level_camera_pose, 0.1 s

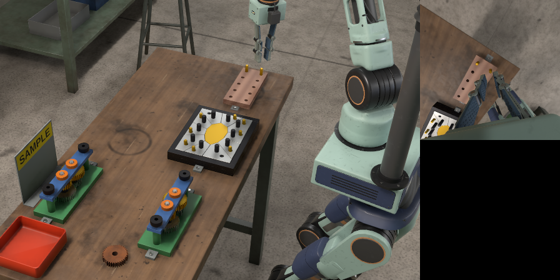R 199 1032 1757, 0 100 0, 89 0 45, 21. Base. Camera 1126, 2 62 79, 100 -3 0
R550758689500600500589500545021 B500500500

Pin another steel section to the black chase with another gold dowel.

R550759690500600500589500545021
